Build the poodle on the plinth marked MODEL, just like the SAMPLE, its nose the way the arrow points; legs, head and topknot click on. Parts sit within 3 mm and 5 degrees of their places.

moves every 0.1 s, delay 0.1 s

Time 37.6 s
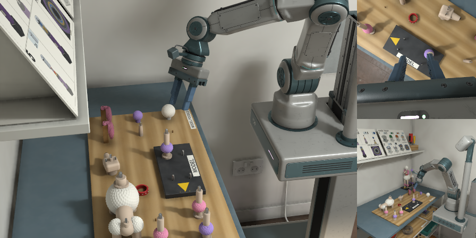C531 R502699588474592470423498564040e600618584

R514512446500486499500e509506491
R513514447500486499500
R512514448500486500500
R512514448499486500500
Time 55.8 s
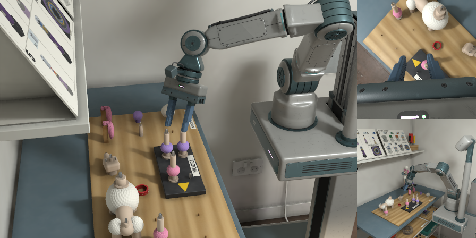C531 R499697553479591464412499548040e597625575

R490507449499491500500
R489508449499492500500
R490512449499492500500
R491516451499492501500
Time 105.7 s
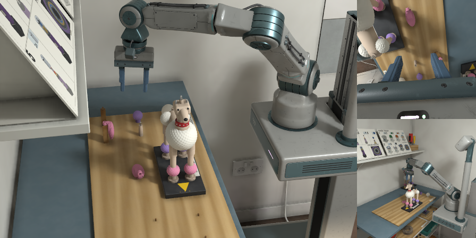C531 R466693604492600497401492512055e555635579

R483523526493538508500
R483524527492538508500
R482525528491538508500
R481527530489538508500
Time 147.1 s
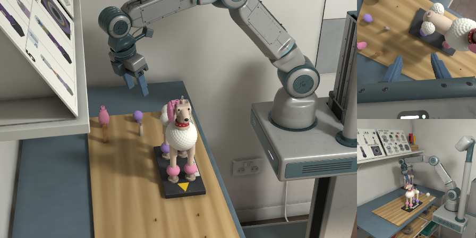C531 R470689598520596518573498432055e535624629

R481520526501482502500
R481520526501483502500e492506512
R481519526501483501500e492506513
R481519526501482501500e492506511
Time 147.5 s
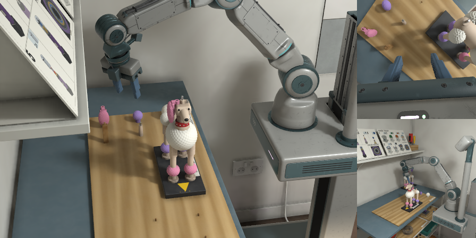C531 R461699611512596524590500456055e532627634

R481520526502482501500e492506510
R481521526503482501500
R480521528503482500500
R479521529503482500500
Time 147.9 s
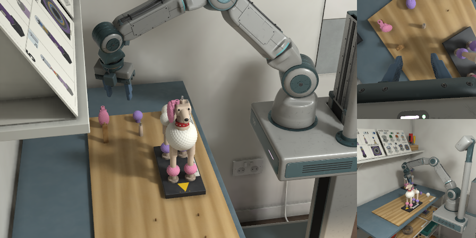C531 R453706620505596529597502478055e528630638

R478522530503482500500
R477524531503483500500
R476526533504483499500
R476529533504484499500
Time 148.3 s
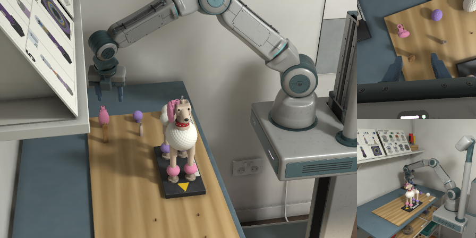C531 R443717634498594534600501503055e523636643

R479530530503486500500
R487528521502491500500
R494524512502495500500
R498515504
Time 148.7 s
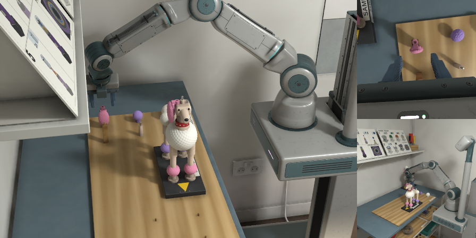C531 R437728643494593537598500518055e518642646

hold
hold
hold
R500509502499499500500
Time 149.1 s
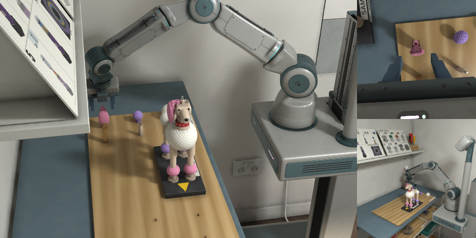C531 R437730643493593537598500518055e518642646

R500519504
R500526506500499499500
R500527505
R500523504
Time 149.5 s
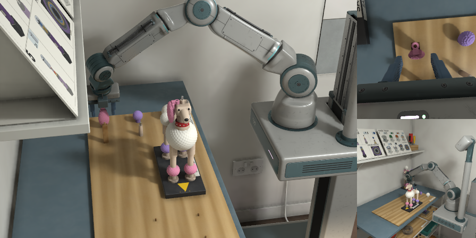C531 R437741645494593537598499520055e516646647

R500517503e496509505
R500509502
R500503501
hold
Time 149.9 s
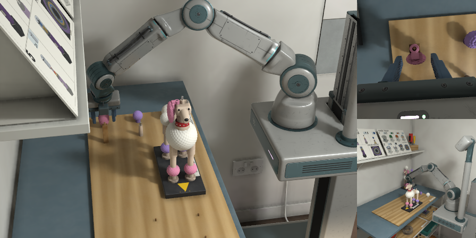C531 R436744646494593537598499520055e514649648

hold
R500500500500500500460
R500500500500500500460
R500500500500500500460
R500500500500500500490
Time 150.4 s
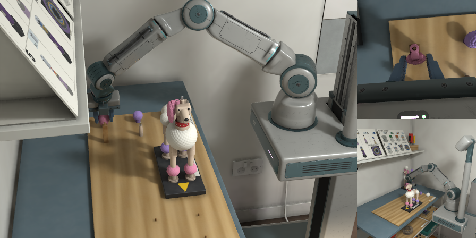C531 R436744646494593537598499520034e514649648

R500497500500500500490
R500486500500500500490
R501472499499499500500
R505459495499496500500
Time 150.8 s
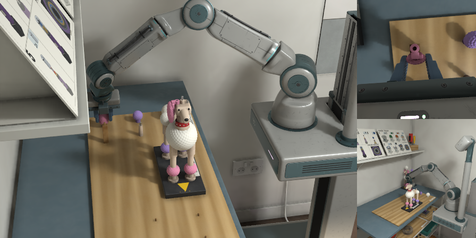C531 R436740646494593537598499520034e516646648

R512453489498492499500
R521456480498488498500
R529462472497486497500
R533466469497485497500
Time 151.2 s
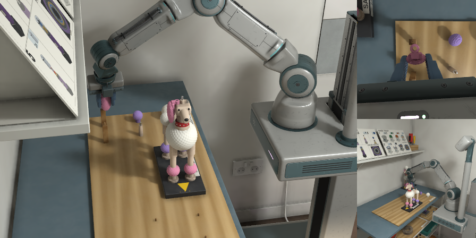C531 R443722640490594533594498533034e527632648

R534467468497484498500
R533468469497483498500
R532469470497482498500
R531471471498482498500
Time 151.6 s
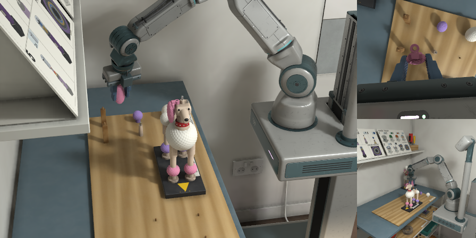C531 R457708627486595526583497555034e541619647

R530472472498482499500
R529472472498482499500
R528472473498482500500
R527472473498481500500e531485498
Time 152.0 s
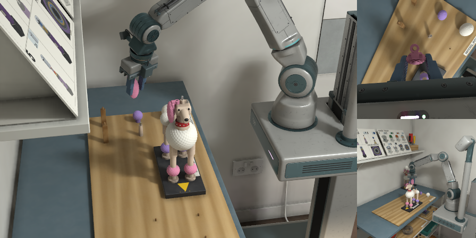C531 R470696615481596519566498575034e555611646

R528473473498481500500
R528473474499482501500
R528472473499482501500
R529472473500482501500
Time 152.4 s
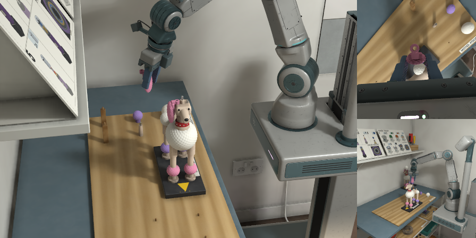C531 R484683602475596510540501592034e570605643

R529472473500482502500
R530471471500482502500
R531470470500482502500
R533472468500482503500
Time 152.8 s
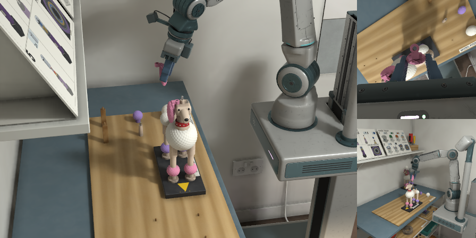C531 R497671590470595503514501599034e588602634

R536479467501483503500
R534500468501484503500
R528522473501485503500
R517537484500488503500
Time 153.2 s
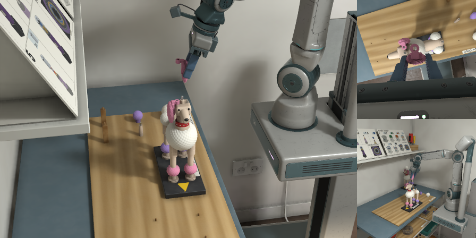C531 R509669578466594497493500600034e604602625

R508539492500491502500
R502532498500495501500
R499522500500497500500
R500511500500499500500
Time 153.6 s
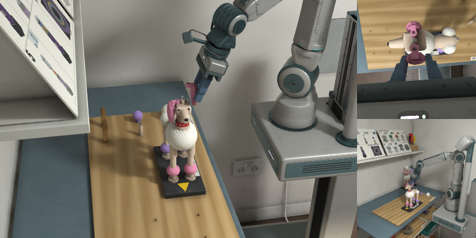C531 R513683575464593494482499598034e602602627

R500504500
hold
hold
R501506500501499498500
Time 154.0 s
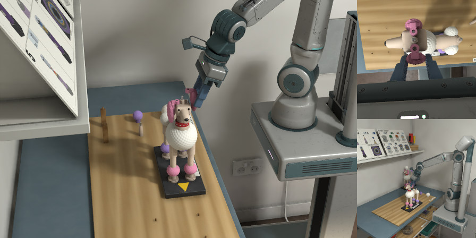C531 R513685575464593494481499598034e602602627

R501512500502499495500
R500512500
R500507500
R502503500
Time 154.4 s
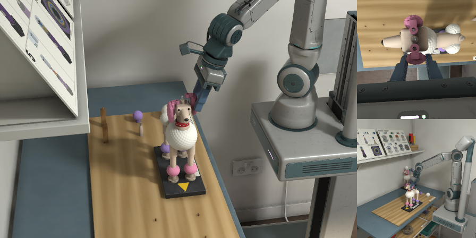C531 R513689575468595495480498598034e595601630

hold
hold
hold
R499500500
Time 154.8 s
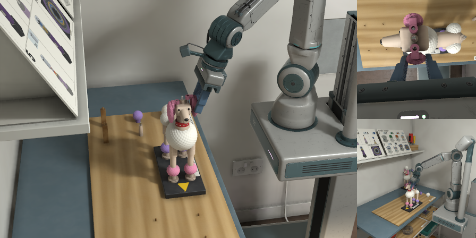C531 R513690575468595495480498598034e595601630

R499501500500499499500
R499503500
R500505500
R500504500
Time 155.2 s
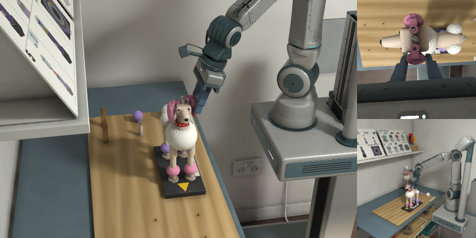C531 R513690575469595495479498598034e593601630

hold
hold
R500504500
R500507500
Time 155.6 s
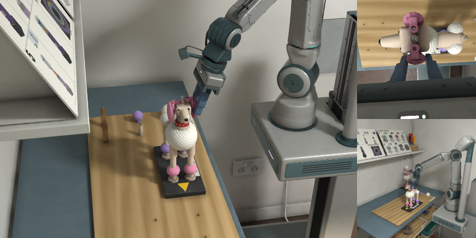C531 R513692575469595495479498598034e592601631

hold
hold
R500501500
R500501500500500500521
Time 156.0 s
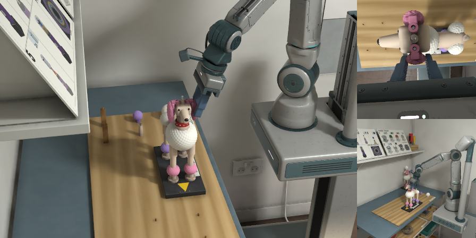C531 R513693575468595495479498598034e591601631

hold
R500500500
hold
hold
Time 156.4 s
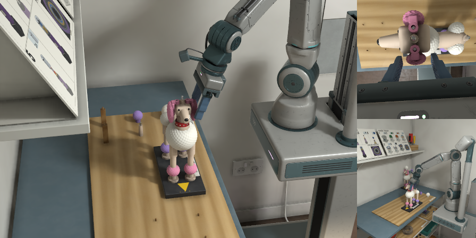C531 R513693575468595495479498598055e591601631

hold
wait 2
R502487501e517500490
R504473501501501500500e532501483
R507460503501503501500e538503482
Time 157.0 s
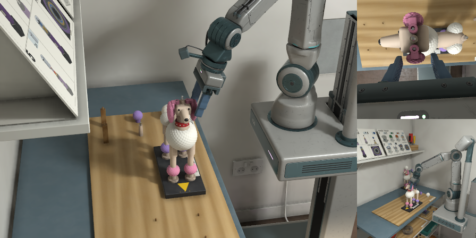C531 R514686575468595496480498598055e598602628

R506456508500505500513e535504487
R503460521500506500500e532504490
R500471534500507500500e526504493
R496493542500508500500e516503496
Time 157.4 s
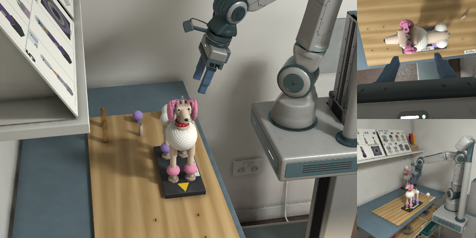C531 R515671585467595498489498599068e612603623

R491513546501509500500
R488526546501509500500e495499507
R489531544501510500500
R490532544500510501500
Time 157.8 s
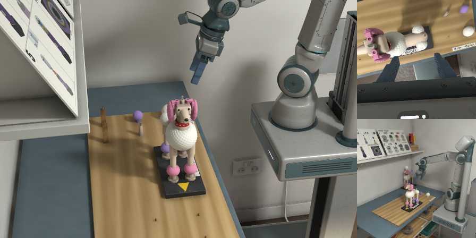C531 R511680602468595503501498600068e611603625

R489532543500510501500
R489532543501511501500
R489532543501511501500
R490531542500511501500
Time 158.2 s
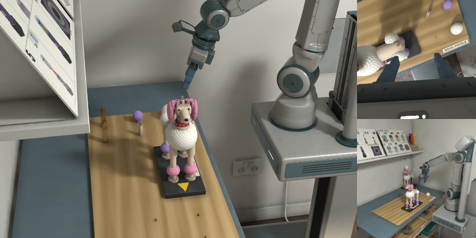C531 R506694620467594508517497599068e604602628

R489531542500510502500
R489531543501510502500
R489531543501510502500
R489531542500509502500
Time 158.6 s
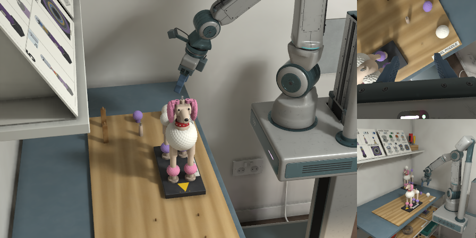C531 R501707638467593513532498595068e592601634

R489532542500509502500
R490532542500508502500
R490532540500508502500
R490535533501507501500e463511530
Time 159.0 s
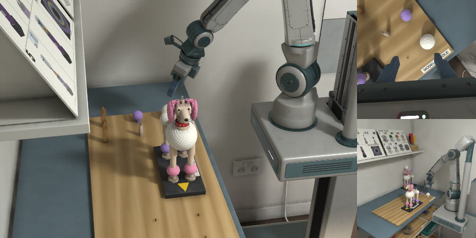C531 R496723658466593517544499590068e577603646

R490537525501505501500e461513524
R492533515500503501500
R495525506500502501500
R498513501
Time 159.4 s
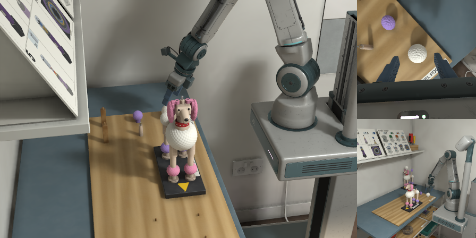C531 R493735663466592519548500588068e563608653

hold
hold
hold
R500500500
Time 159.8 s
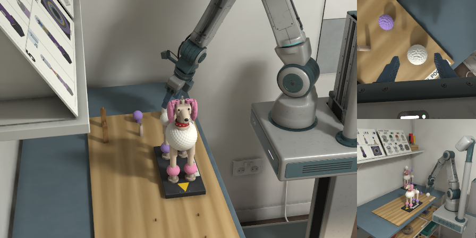C531 R493736663466592519548499588068e562609653

R499504501
R498512503
R496519504
R496524503
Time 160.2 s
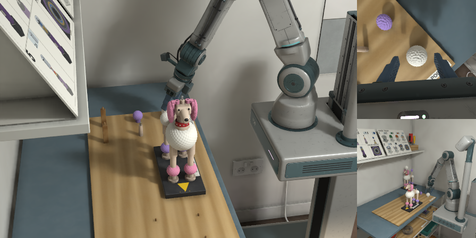C531 R491741664466592519548500588068e557611653

R496522502
R497517501
R498510502
R500504501
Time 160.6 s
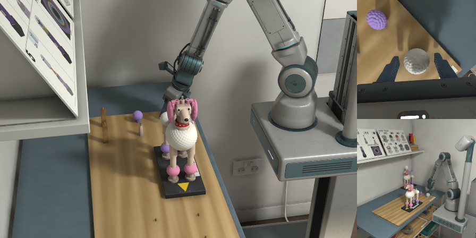C531 R490748665466592519548499588068e549615653

hold
hold
R500500500
R500500500500499500460
R500500500500499500460
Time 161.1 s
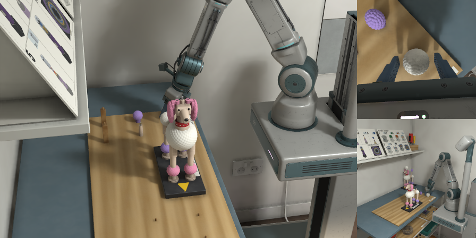C531 R490748665466592519548499588068e549615654

R500500500500500500460
R500500500500500500490
R500493500500500500490
R499481500500500500490
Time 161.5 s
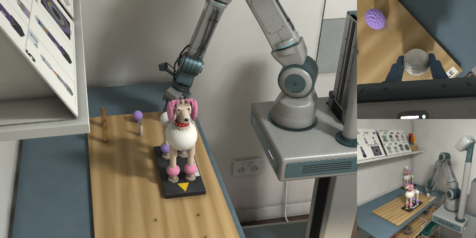C531 R490748665466592519548499588046e550614653

R499467497
R501457492500498500500
R504455484500496500500
R506458472500495499500
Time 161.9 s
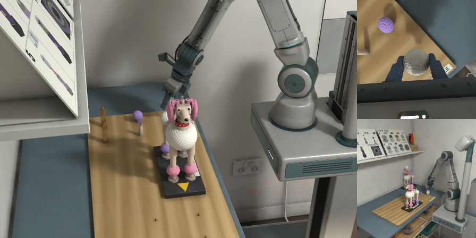C531 R491733663465592519546499589046e565607651

R507462463500495499500
R508464461500495499500
R509465460499494500500
R508465460499494500500
